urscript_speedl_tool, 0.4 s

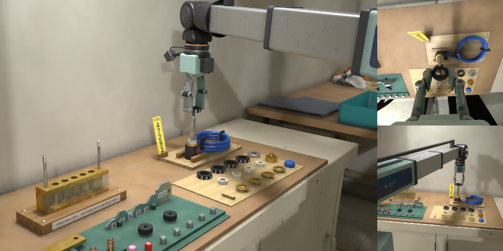R 24 256 1128, 0 100 0, 64 0 77, 37. Base. Camera 412, 1 27 96, 100 -4 0

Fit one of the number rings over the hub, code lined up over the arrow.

speedl(in_tool([0.001, 0.000, 0.052, 0.04, 0.06, 0.00]), a=5)
rq_move(183)
set_base([0.000, 0.000, 0.000])
